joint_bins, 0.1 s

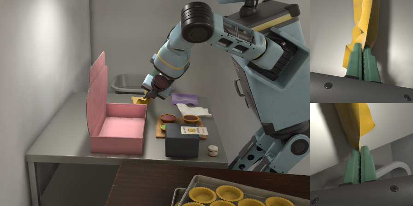R joints 114 57 -102 130 52 -64 -9, 486 -196 86, 53 17 -83, 85 -1 53, 2. L joints 142 23 -145 117 -34 -13 104, 492 29 85, 34 -70 -63, -88 1 -48, 2. Torso joints 432. Base. Camera 458 1451 580, 0 -94 -35, -100 -1 3

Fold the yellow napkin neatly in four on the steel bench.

128 128 128 128 128 128 128 0 128 128 128 128 129 128 128 0 128 128 128 128
